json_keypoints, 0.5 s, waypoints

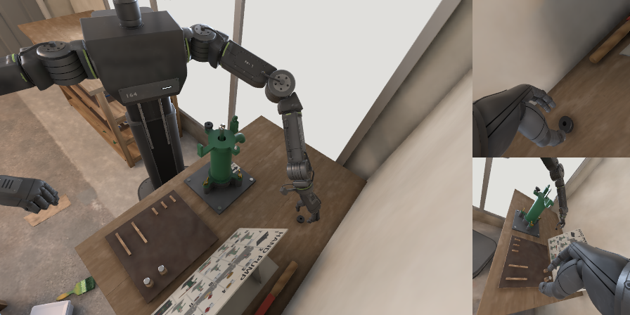R 417 -326 329, 0 0 -100, 26 97 0, 13, tips 13 21 105, 13 58 105, 5 36 62, -9 34 56, -18 32 50. L 637 381 55, -1 -1 -100, -96 -29 1, 41, tips 12 -12 104, 20 -66 105, 5 -66 106, -9 -34 56, -18 -33 50. Base. Camera 832 -77 839, -54 34 -77, 46 89 7
{"right": {"points": [416.7, -326.3, 448.8, 413.0, -342.4, 328.8, 421.6, -310.4, 328.8], "thumb": [12.8, 21.2, 104.9], "index": [12.6, 57.7, 105.4], "middle": [4.9, 36.1, 61.6], "ring": [-8.6, 34.0, 55.6], "little": [-17.8, 32.4, 49.7]}, "left": {"points": [638.0, 381.2, 175.5, 608.1, 371.7, 55.7, 666.7, 389.5, 55.3], "thumb": [12.1, -12.5, 104.3], "index": [20.2, -66.3, 105.3], "middle": [5.4, -66.4, 105.5], "ring": [-8.6, -34.0, 55.7], "little": [-18.3, -33.1, 50.0]}, "base": [0.0, 0.0, 0.000]}

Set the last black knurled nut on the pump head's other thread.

{"right": {"points": [416.6, -326.4, 448.9, 412.8, -342.1, 328.8, 421.3, -310.7, 328.9], "thumb": [12.9, 21.2, 104.9], "index": [12.4, 57.3, 105.4], "middle": [4.8, 36.3, 61.9], "ring": [-8.6, 34.1, 55.7], "little": [-17.5, 32.5, 49.7]}, "left": {"points": [636.1, 382.6, 133.7, 606.6, 372.8, 13.7, 665.1, 392.3, 13.6], "thumb": [12.2, -12.3, 104.3], "index": [20.2, -66.4, 105.3], "middle": [5.4, -67.0, 104.7], "ring": [-8.6, -34.0, 55.8], "little": [-18.1, -33.1, 50.0]}, "base": [0.1, 0.1, -0.001]}
